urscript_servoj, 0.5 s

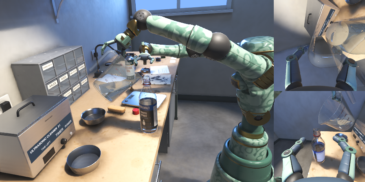R joints 100 -15 -45 7 128 -82 10, 515 155 277, -17 98 -12, 98 18 0, 52, tips 0 -32 96, 0 31 97. L joints -46 145 65 48 -97 69 -141, 592 354 354, 67 37 -64, -57 -31 -76, 40, tips 0 29 95, 0 -21 96. Torso joints 336. Camera 312 976 519, 26 -88 -41, -96 -25 -7
servoj([1.7477, -0.2572, -0.7829, 0.1180, 2.2358, -1.4260, 0.1748]) # right
rq_move(95) # right
set_thumb([0.000, -0.032, 0.096]) # right
set_index([0.000, 0.031, 0.097]) # right
servoj([-0.8103, 2.5266, 1.1306, 0.8351, -1.6907, 1.2035, -2.4627]) # left
rq_move(134) # left
set_thumb([0.000, 0.029, 0.095]) # left
set_index([0.000, -0.021, 0.096]) # left
set_torso([0.336])

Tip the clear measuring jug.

servoj([1.7464, -0.2569, -0.7828, 0.1167, 2.2359, -1.4270, 0.1730]) # right
set_thumb([0.000, -0.032, 0.097]) # right
servoj([-0.8093, 2.4503, 1.0783, 0.8691, -1.7929, 1.3759, -2.2187]) # left
rq_move(180) # left
set_thumb([0.000, -0.010, 0.077]) # left
set_index([0.000, 0.022, 0.063]) # left
